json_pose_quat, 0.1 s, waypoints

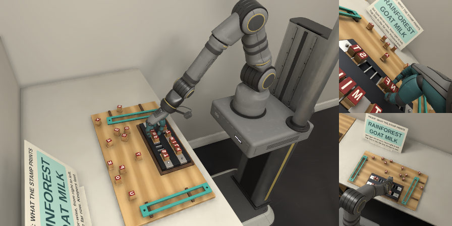R 465 -32 50, 4 -3 -100, 100 -1 4, 14, tips 13 20 104, 13 57 105, 5 36 55. Base. Camera 732 646 754, -34 -70 -63, -92 40 5
{"arm": {"position": [0.465, -0.032, 0.050], "rotation": [0.025, 0.710, 0.703, 0.006], "gripper": 0.014, "thumb": [0.013, 0.020, 0.104], "index": [0.013, 0.057, 0.105], "middle": [0.005, 0.036, 0.055]}, "base": [0.000, 0.000, 0.000]}

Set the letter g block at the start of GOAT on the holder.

{"arm": {"position": [0.465, -0.032, 0.056], "gripper": 0.015, "index": [0.013, 0.059, 0.105], "middle": [0.005, 0.037, 0.060]}, "base": [0.001, 0.000, 0.001]}
